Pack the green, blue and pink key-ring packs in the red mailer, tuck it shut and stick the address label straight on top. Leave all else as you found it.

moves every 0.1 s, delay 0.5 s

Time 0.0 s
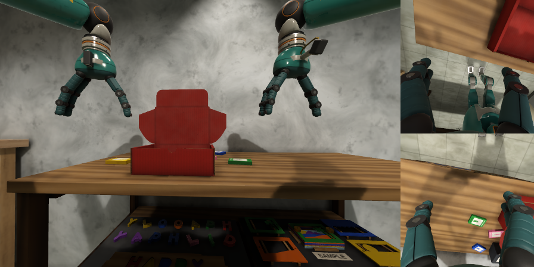C500 R558485336499600500401499483126t500425646i512574647m488574647e614439287 L434485338500600500599500516126t500575645i512426647m488426647e394440276 E490500

hold
R500497500 L500497500
R500490500e501502504 L500490500e499502503
R500482499501500500500e502499506 L501481499501500500500e499500504
R500476500e501493505 L501475500e500494504
R500472499e498489504 L500472500e503489503
R500476500500500500500e499488503 L499476500e503487501
R500478500e499486502 L500478499e503486501
R500478500e499483500 L500478500e503483499
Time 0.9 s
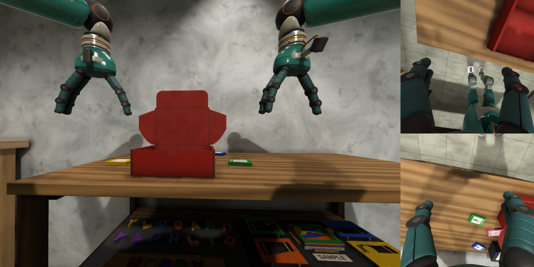C500 R558483336499600500401499483126t500425646i512574647m488574647e614442288 L434483338500600500599500516126t500575645i512426647m488426647e394442277 E490500

R500479500e499484500 L500479500e504483499
R500480500e498486501 L500480500e504484499
R500485501e498488501 L500485501e504486499
R500493501499500500500e499492501 Le504491499
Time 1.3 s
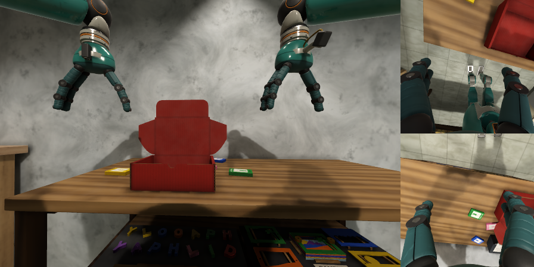C500 R558482334499600501401499483126t500425646i512574647m488574647e614447289 L434481337500600501599499516126t500575645i512426647m488426647e395447277 E490500

R500501501e499502503 L500502501499500500500
Re499502502 L500503501
R500503500
hold
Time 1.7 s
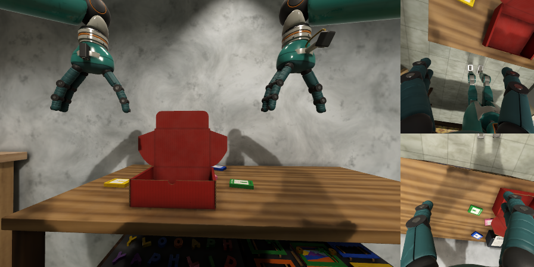C500 R559483333499600501401499483126t500425646i512574647m488574647e613451287 L434483335500600501599499516126t500575645i512426647m488426647e397450275 E490500

hold
hold
R499500500500499500500
R496501500500498502500
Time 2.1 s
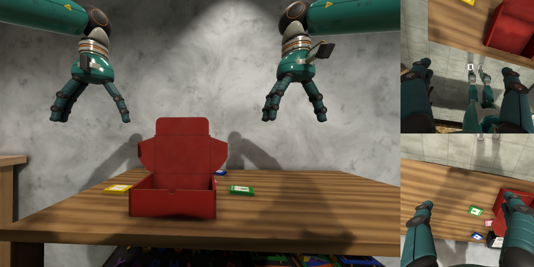C500 R559488333499600500401499483126t500425646i512574647m488574647e613455288 L434488335500600499599500516126t500575645i512426647m488426647e398454275 E490500

R493502499499496504500
R491503499499493505500
R489505499500491506500e501499498 L500499500
R486506498500489508500e502497497
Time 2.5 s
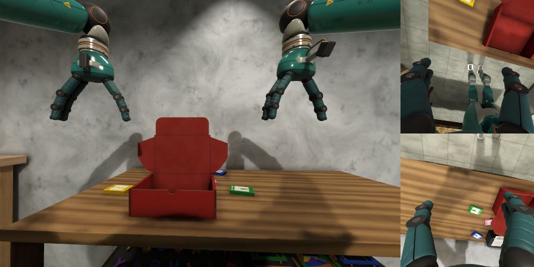C500 R559488333499600500401499483126t500425646i512574647m488574647e613455287 L434488335501600500599500516126t500575645i512426647m488426647e398454274 E490500

R483505498500488510500e502500498
R480504498500487512500e502502499
R478507497500486513500e502503499
R475505497502484515500e502500498
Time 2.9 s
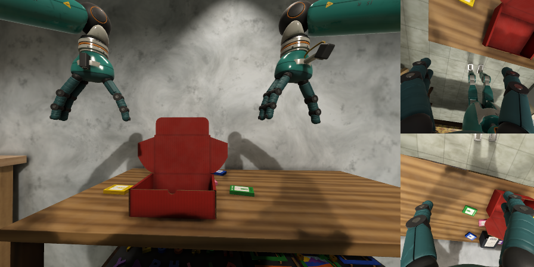C500 R555489332493600499403493475126t500425646i512574647m488574647e613455288 L434488335500600500599500516126t500575645i512426647m488426647e398454274 E490500

R474505497503484516500e503500497
R472502497504484518500e504501496
R471501497505485520500e504503497
R471499499507485521500e504504497
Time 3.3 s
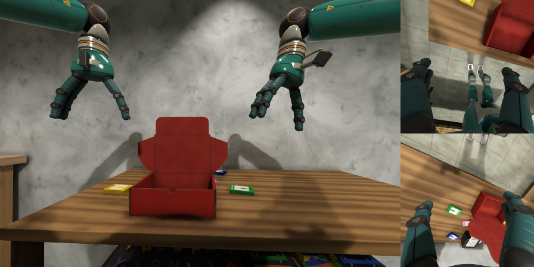C500 R546491331476597496414477455126t500425646i512574647m488574647e614455287 L434487335501600500599499516126t500575645i512426647m488426647e398453274 E490500

R471495501509487522500e504501496
R472494503510489522500e504501496
R474491506512491523500e504501496
R477491510515494523500e505502495
